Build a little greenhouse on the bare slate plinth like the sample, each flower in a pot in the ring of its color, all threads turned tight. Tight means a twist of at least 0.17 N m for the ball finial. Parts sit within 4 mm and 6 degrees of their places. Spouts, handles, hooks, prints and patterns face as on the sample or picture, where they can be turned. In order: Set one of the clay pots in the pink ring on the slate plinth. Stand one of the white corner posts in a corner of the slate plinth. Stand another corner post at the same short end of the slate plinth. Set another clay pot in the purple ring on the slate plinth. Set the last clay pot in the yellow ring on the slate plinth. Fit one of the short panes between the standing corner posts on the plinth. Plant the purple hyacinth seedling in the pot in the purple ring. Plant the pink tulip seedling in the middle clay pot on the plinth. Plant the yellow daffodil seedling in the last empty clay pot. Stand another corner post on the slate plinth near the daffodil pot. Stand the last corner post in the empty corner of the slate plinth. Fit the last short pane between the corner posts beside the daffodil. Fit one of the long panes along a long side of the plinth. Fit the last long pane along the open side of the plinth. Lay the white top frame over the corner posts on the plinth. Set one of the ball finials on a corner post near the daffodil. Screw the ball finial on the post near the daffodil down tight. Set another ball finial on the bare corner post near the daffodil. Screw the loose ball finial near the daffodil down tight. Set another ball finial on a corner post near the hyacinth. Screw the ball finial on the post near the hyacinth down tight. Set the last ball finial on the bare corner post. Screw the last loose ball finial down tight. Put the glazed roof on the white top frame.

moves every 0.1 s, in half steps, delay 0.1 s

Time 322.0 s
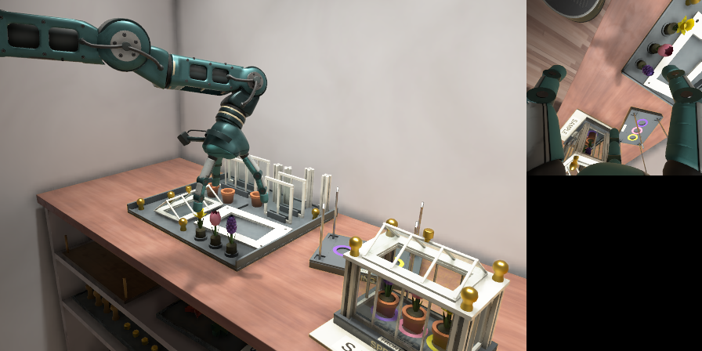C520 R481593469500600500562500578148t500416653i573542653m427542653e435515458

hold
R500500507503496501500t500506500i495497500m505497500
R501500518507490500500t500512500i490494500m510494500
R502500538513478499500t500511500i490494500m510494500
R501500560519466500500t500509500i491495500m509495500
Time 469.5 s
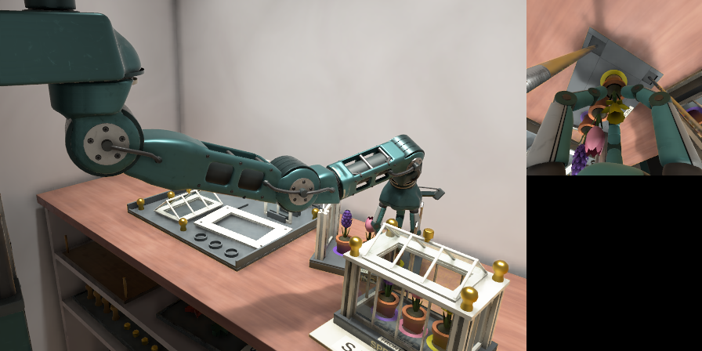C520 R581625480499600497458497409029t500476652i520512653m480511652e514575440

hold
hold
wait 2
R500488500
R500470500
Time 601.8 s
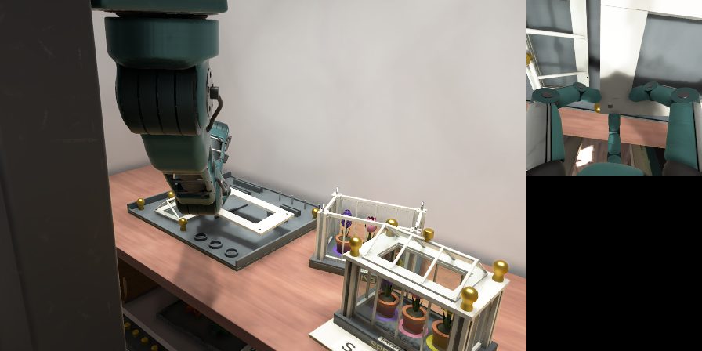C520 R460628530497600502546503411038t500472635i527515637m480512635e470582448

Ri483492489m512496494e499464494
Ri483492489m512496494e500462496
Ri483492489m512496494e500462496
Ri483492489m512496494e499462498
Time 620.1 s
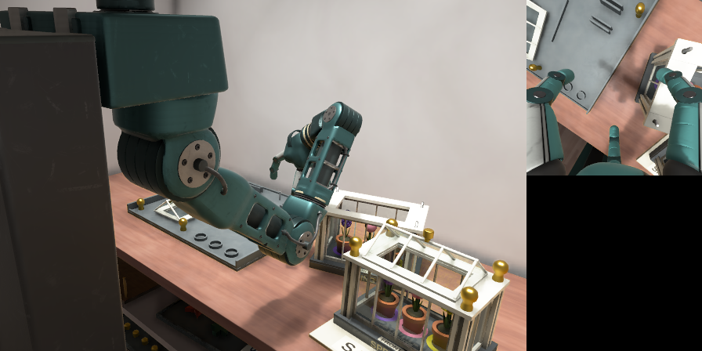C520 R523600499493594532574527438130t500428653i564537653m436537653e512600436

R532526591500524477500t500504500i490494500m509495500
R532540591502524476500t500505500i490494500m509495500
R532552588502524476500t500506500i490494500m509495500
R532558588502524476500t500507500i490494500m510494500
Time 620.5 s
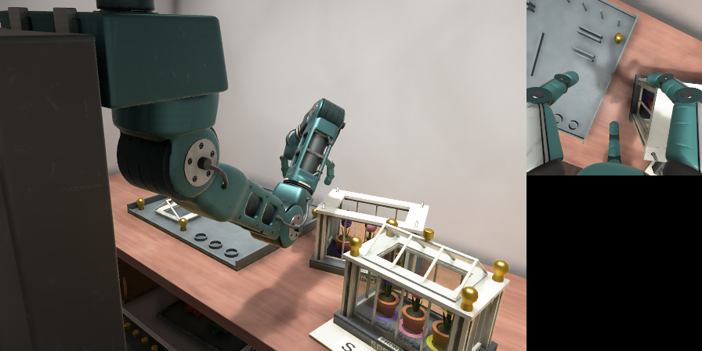C520 R530605517512594530566516426109t500434653i552530653m446531653e507596444

R530558585502522476500t500508500i490494500m510494500
R527556579502520476500t500508500i490494500m510494500
R526550573501518478500t500508500i490494500m510494500
R523542561501516483500t500508500i490494500m510494500
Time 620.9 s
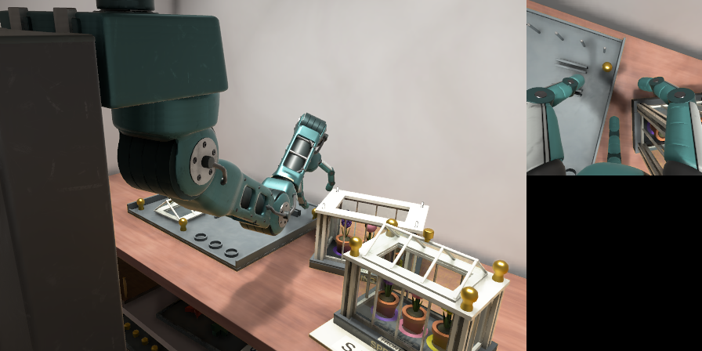C520 R537617534532591527555505417085t500444653i541523653m458524653e501592450

R517532548503514486500t500509500i489494500m511494500
R511522533503508489500t500512500i489494500m511494500
R507514519501504495500t500512500i495497500m505497500
R503508510501502497500t500513500i496498500m505497500
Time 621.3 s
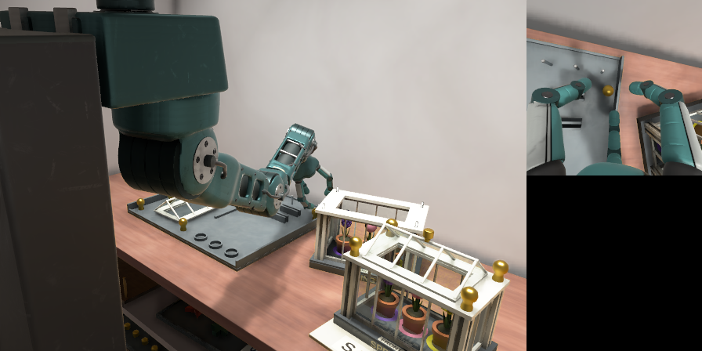C520 R541624544543587523547500412058t500455653i528516653m470517653e499585456

R502502503t500513500m504498500
Rt500505498i492495497m509495497
Rt500502500i499499500m502499500
Rt500502500
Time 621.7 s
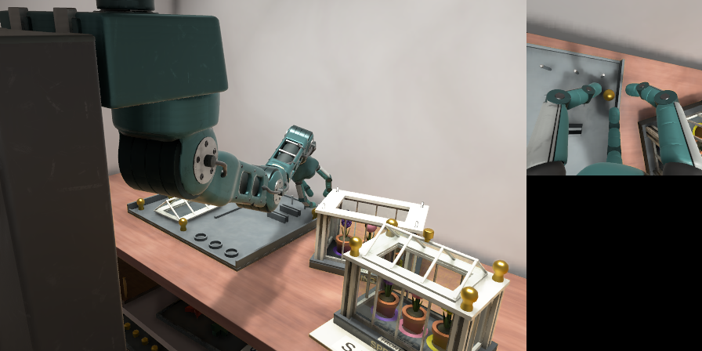C520 R541625546545587523546499411040t500470653i524514652m476514652e499584456

hold
Rm499501500
Rt500501500
R500502500
R500508500
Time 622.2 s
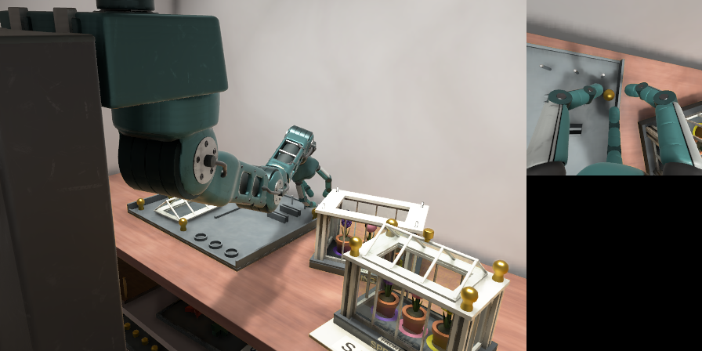C520 R541625546545587523546500411039t500472653i524514653m476514653e499584456

R500518500501502502500
R500532500
R502542499
R500542500
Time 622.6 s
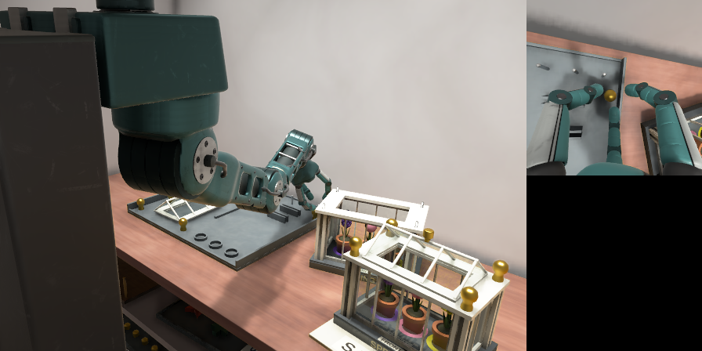C520 R541628546544587523546500411039t500472653i524514653m476514652e499585456

R500534500
R500524500
R500516500
R500508500
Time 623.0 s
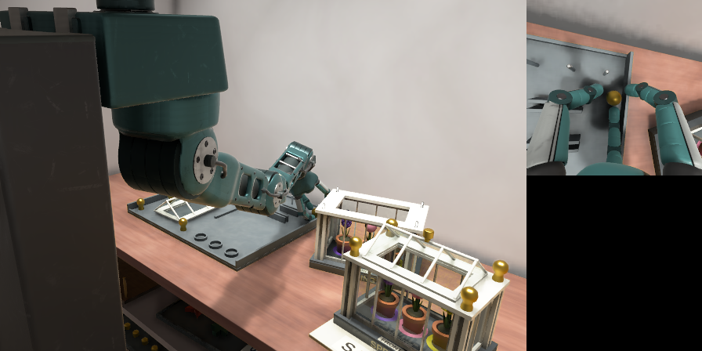C520 R542636546544587523546500411039t500472653i524514653m476514652e499585456

hold
hold
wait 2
Rt500505500i495497500m504498500
hold
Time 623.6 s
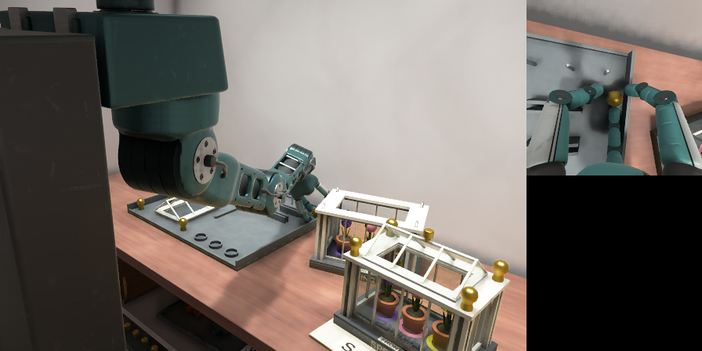C520 R542637546544587523546500411039t500472653i524514653m476514652e499585456

Rt500506500i495497500m504498500
Rt500505500i495497500m504497500
Rt500505500i495497500m504498500
Rt500505500i495497500m504498500
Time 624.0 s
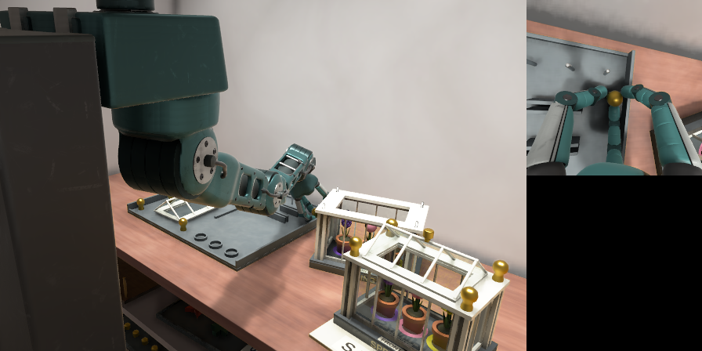C520 R542637546544587523546500411025t500479653i518510653m481511653e499585456

Rt500506500i499500499m504497500
Rt500500499m502499500
Rt500504498i494496497m505497498
Rt500507496i488493495m509495495
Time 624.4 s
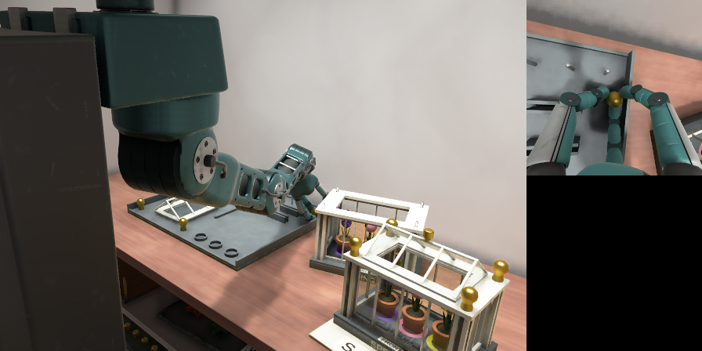C520 R541637546544587523546500411022t500482653i517510653m483510653e499585456

Rt500507497i489494496m508496496
Ri491495496
R500492500
R501480497
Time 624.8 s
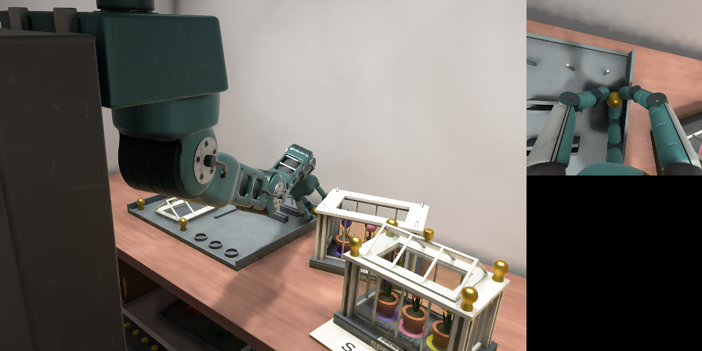C520 R542637546544587523546500411019t500482652i515509653m484509652e499585456

R506458491500498500500
R512436486500496500500
R523418477500494500500t500507497i490494495m509495495
R535410465500490500500t500508497i489494495m510495495
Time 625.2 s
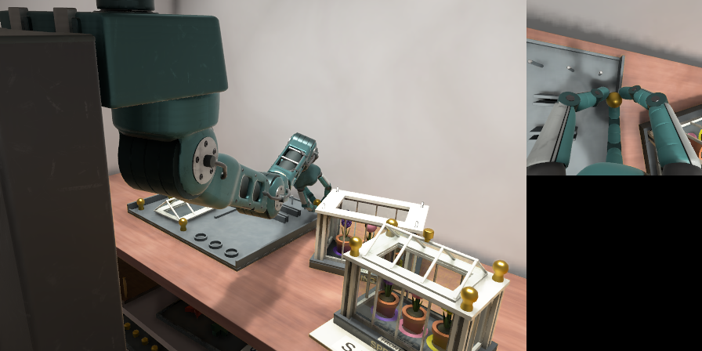C520 R543627544544587524547500412019t500482652i515509653m484509652e500587455

R544406457500488500500t500509496i488493494m511494494
R548406452500488500500
R554414446500486500500
R560428438500482500500
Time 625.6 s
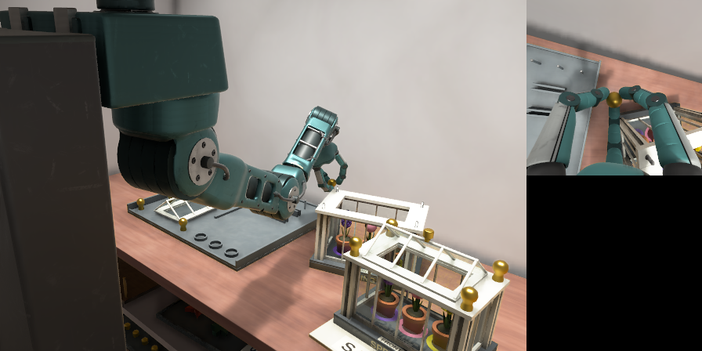C520 R552608535542586528555501416018t500483652i515509653m484509652e506585452

R570444430500480500500
R575462424497480499500
R579476422495478499500
R579480422492478495500
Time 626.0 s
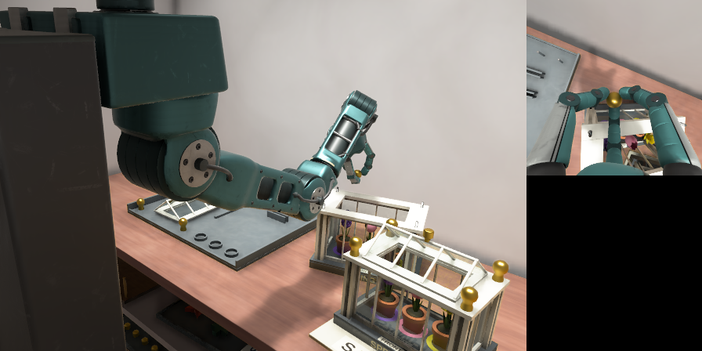C520 R567597520538586533566500425018t500483652i515509653m484509652e518582446

R579482419490478492500
R579484419490478495500
R579484422493478500500
R574486425500480504500
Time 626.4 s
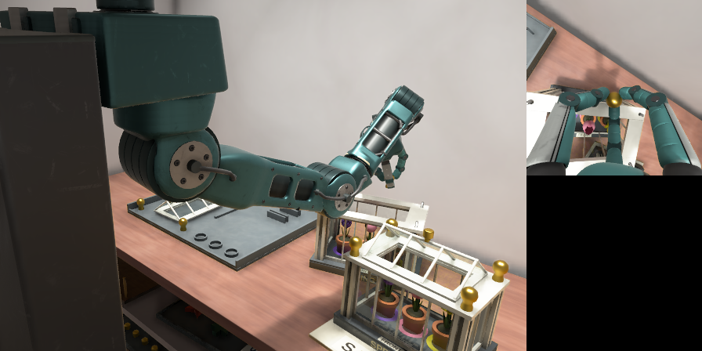C520 R583594503535587534578493437018t500483652i515509653m484509652e530577437

R563494434506484506500
R550504448509486506500
R536512464508490505500
R521514478504494502500
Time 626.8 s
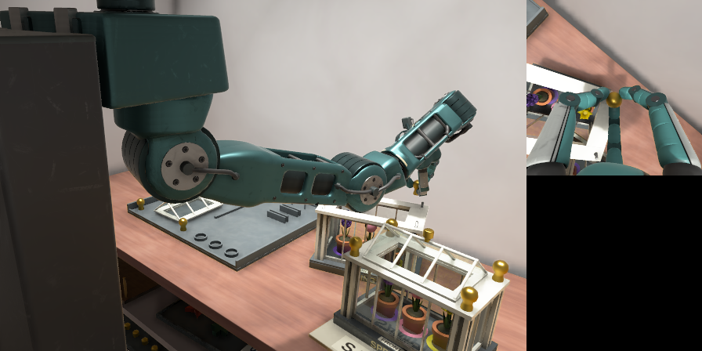C520 R595593490527587542585499447018t500483652i515509653m484509652e541569428

R512510488
R504504495
R500500500500500500500
hold
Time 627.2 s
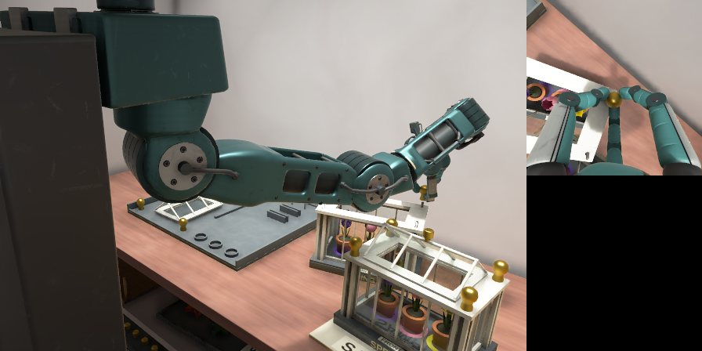C520 R598595488526586543586500448018t500483652i515509653m484509652e543567425

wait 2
R501504502
R500510504502500499500
R500514504
R501516502
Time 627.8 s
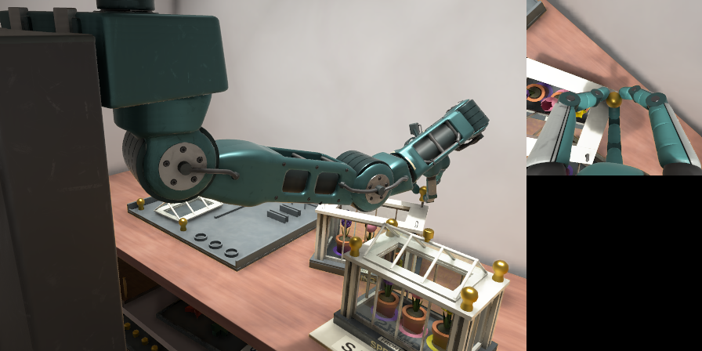C520 R598596488526586543586500449018t500483652i515509653m484509652e543567425

R500514500
R500512500
R500506500
hold
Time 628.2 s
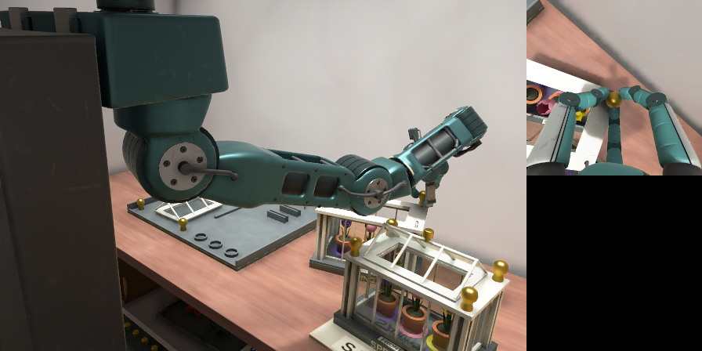C520 R598599489526586544586500449018t500483652i515509653m484509652e542569425

hold
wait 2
R501502502495500503500t500504498i494496497m506497497
R501500502488502507500t500501500i499500500m501500500
R499500503481504507500t500499500i501500500m499500500
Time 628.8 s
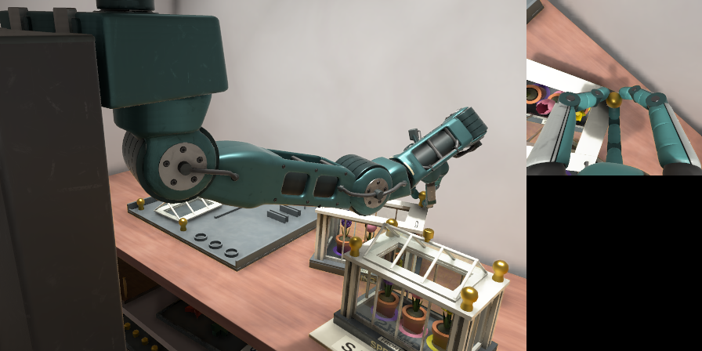C520 R598599489526587543586500449019t500483652i515509653m484509652e542568425

R500500504474506504500t500498500i501501500m499501500
R499498505474510504500t500498500i502501500m498501500
R497496502482516504500t500497500i502501500m497502500
R497496499487522506500
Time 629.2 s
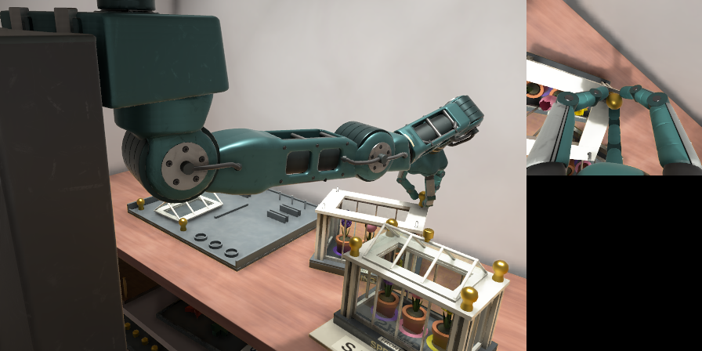C520 R598600489523593527583495445023t500480652i517510653m482510652e543553430

R500498500491526505500
R500498500493524504500m501500500
Ri501501500
hold
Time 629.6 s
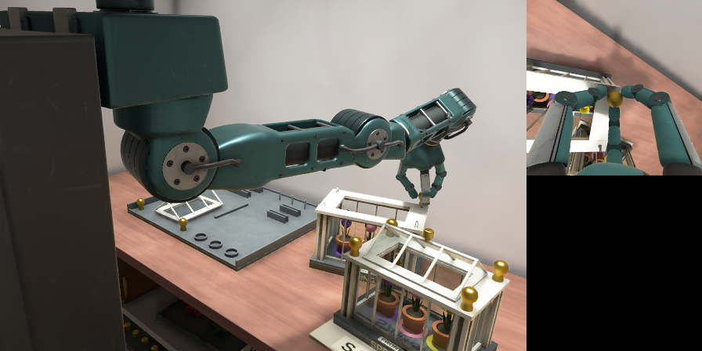C520 R597599489523596516573494432027t500478652i518511653m480511652e542550432

hold
R500500500500502500500t500502500i497498499m501499500
R500500500500506500500t500505500i494497499m504498500
R500500500500510500500
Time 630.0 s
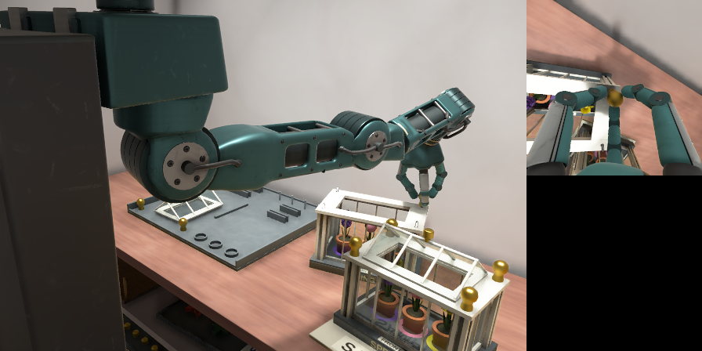C520 R597599489524596515572493430025t500479652i518510653m482511652e541551432

R500500500500516500500t500505500i499500500m504498500
R498500501500528500500t500501500i498499499m501500500
R499500503500542500500t500504498i493496497m505497498
R499500503500554500500t500506497i489494495m508496496
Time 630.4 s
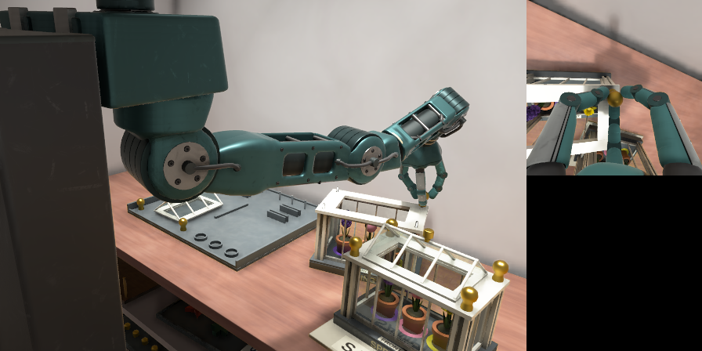C520 R597599489526596511560493420021t500482653i518510653m484509653e540558433

R499500503500566500500
R499500503500584500500
R500500504500600500500
R500500504499610498500t500507497i490494495m508496496
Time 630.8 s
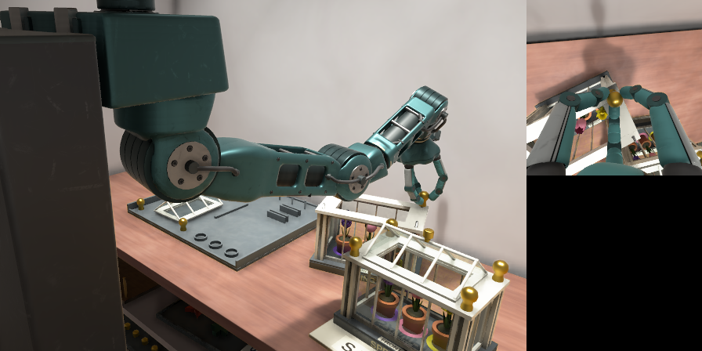C520 R598599489527596497511493401019t500483652i516509653m485509652e536567435

R500500504499610498500i489493494m509495495
R502500503501592497500t500508496i488493493m510494494
R502500503502570499500
R501498502500540500500i488493494
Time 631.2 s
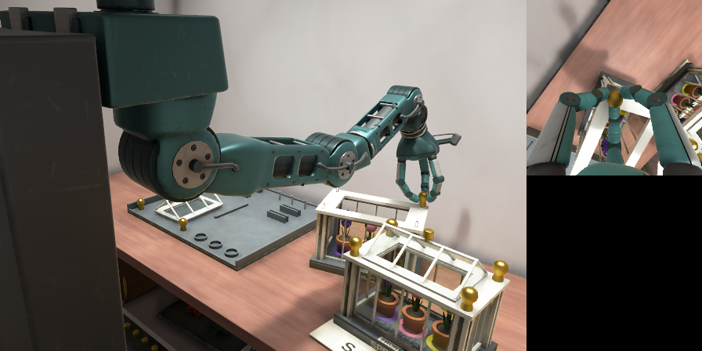C520 R598599489519596479443493418019t500483652i516509652m485509652e531563443

R501498502500516500500t500506497i490494495m509496496
Rt500505498i491495496m507497497
R498498501
Rt500506497i490494495m509496496
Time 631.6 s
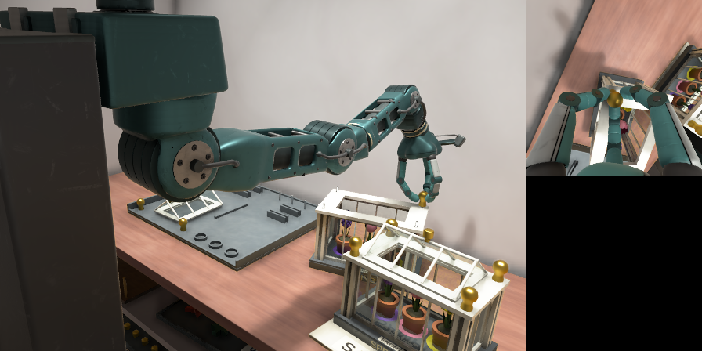C520 R598599489516596477434493426019t500483652i516509653m484509652e531558445

Rt500505498i491495496m507496497
hold
hold
R500500500500494500500t500503499i495497498m504498498
R500500500500486500500t500501500i499500500m500500499
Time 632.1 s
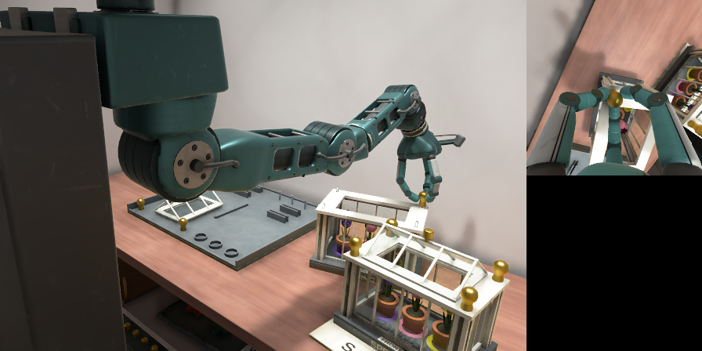C520 R598599489516596477434493425019t500483652i516509653m484509652e530558445

R498498501500474500500t500499500i501500500m499500500
R497498499500462500500t500498500i501501500m499501500
R498500497498448501500t500497499i501501499m498501500
R500500496498434501500i501501499
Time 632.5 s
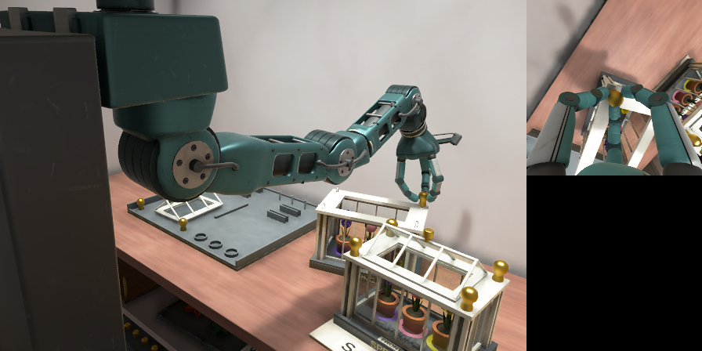C520 R598599489520596481448494415023t500482652i518511653m483510652e531563443

R500500496498414501500t500498500
R499500494500396500500
R499498494500388500500
R501500495500390500500t500499500m499501500
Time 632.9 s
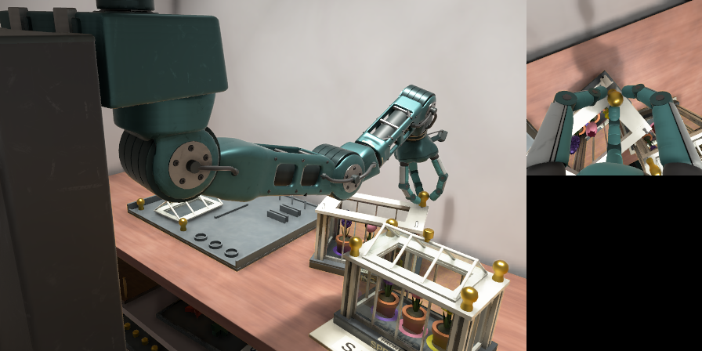C520 R597599489528596494505492400026t500479652i519511652m482511652e534568437

R502498496501410502500
R502500499499430503500
R499500498498454501500
R499498498500478500500
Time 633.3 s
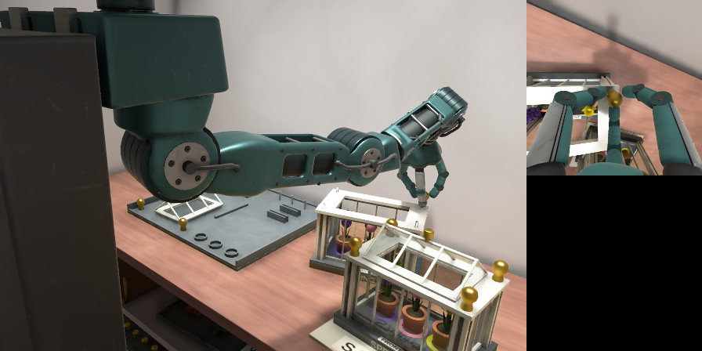C520 R598599489525596512565492425028t500478652i520511652m481511652e541556433

hold
hold
hold
R500500500500504500500t500504500i496497500m504498500
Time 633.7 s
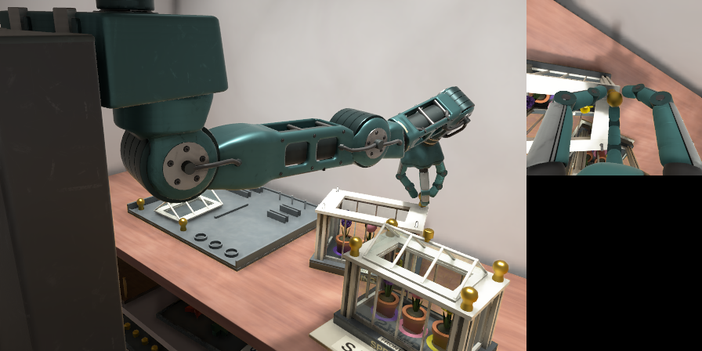C520 R597599489524596515573493432028t500478652i520511652m481511652e541550432

R498500501500506500500
R498502501500510500500t500504500i496497500
R500500500500516500500t500504500i499500500m499500500
R498500501500528500500t500501499i496498498m503498498
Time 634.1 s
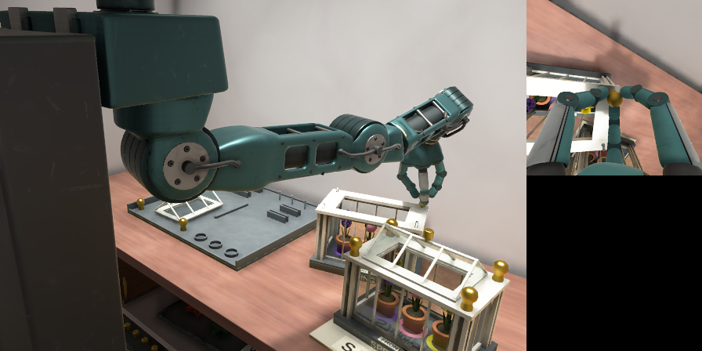C520 R598599489525596514570493429022t500481652i517510653m483510653e541553432

R498500501500542500500t500504498i492495496m507496497
R499502503500554500500t500505497i491495495m509495496
R499500503500566500500i490495496
R499500503500584500500t500505498
